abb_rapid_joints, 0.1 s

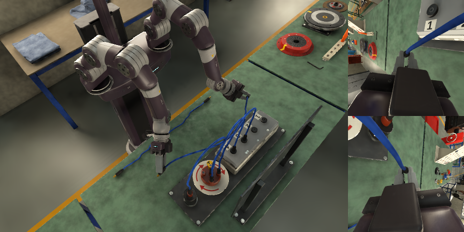R joints -14 44 27 100 -109 45 95, 509 -234 176, 48 -57 -66, 20 -66 72, 14. L joints -1 35 50 75 -101 42 81, 527 331 175, 39 65 -65, -6 -69 -72, 14. Torso joints 881. Base. Camera 875 -389 1066, -48 35 -81, 68 72 -9
T_ROB_R: MoveAbsJ [-13.7,44.1,27.0,100.0,-108.8,45.1,94.8], vmax, fine, tool0;
T_ROB_R: g_MoveTo 14.2;
T_ROB_L: MoveAbsJ [-0.5,34.7,50.4,74.6,-101.4,42.0,81.1], vmax, fine, tool0;
T_ROB_L: g_MoveTo 14.2;
Set_torso [881.0];
Set_base [0.0,0.0,0.0];

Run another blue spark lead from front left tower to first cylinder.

T_ROB_R: MoveAbsJ [-16.4,39.3,29.8,99.2,-113.4,40.0,109.5], vmax, fine, tool0;
T_ROB_R: g_MoveTo 0.2;
T_ROB_L: MoveAbsJ [2.3,30.7,52.8,72.5,-102.8,35.2,92.1], vmax, fine, tool0;
T_ROB_L: g_MoveTo 0.2;
